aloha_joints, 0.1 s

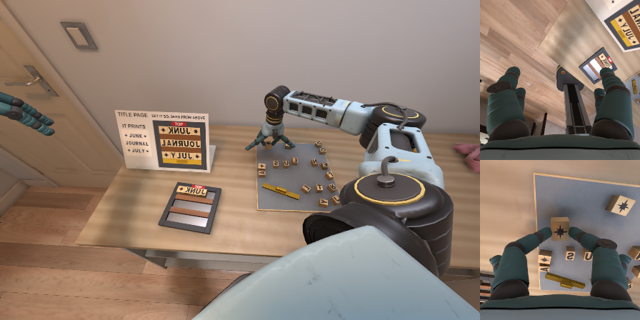R joints 54 74 -64 89 80 -81 136, 461 -451 73, 0 -1 -100, -53 -85 1, 21, tips 19 -18 131, 19 19 132, -19 94 114, -19 -94 114. L joints 128 18 -122 56 -51 97 -60, 563 169 382, 0 0 -100, 0 -100 0, 112, tips 19 66 131, 19 -66 131, -19 -66 131, -19 66 131. Torso joints 706. Base. Head -36 50. Camera 116 -47 601, 52 -38 -77, -59 -81 0
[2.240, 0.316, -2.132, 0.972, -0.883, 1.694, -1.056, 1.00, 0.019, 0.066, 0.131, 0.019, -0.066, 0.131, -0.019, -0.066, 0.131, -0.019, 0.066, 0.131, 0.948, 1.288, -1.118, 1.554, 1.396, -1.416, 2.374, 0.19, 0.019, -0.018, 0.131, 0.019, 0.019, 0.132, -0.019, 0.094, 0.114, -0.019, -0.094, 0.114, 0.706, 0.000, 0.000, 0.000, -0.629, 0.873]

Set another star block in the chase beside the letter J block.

[2.240, 0.316, -2.132, 0.972, -0.883, 1.693, -1.055, 1.00, 0.019, 0.066, 0.131, 0.019, -0.066, 0.131, -0.019, -0.066, 0.131, -0.019, 0.066, 0.131, 0.942, 1.253, -1.134, 1.731, 1.359, -1.436, 2.273, 0.06, 0.019, -0.013, 0.129, 0.019, 0.009, 0.129, -0.019, 0.094, 0.113, -0.019, -0.094, 0.113, 0.706, 0.000, 0.000, 0.000, -0.629, 0.873]
